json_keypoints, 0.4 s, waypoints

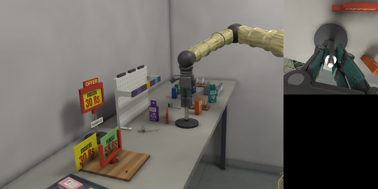R 572 -320 118, 0 0 -100, -19 -98 0, 17. Base. Camera 547 1018 539, 18 -95 -26, -98 -18 -6
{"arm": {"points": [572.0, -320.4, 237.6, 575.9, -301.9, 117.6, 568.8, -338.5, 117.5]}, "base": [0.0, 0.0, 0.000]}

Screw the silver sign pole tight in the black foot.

{"arm": {"points": [573.4, -320.9, 233.2, 581.9, -315.0, 113.2, 564.7, -325.3, 113.1]}}
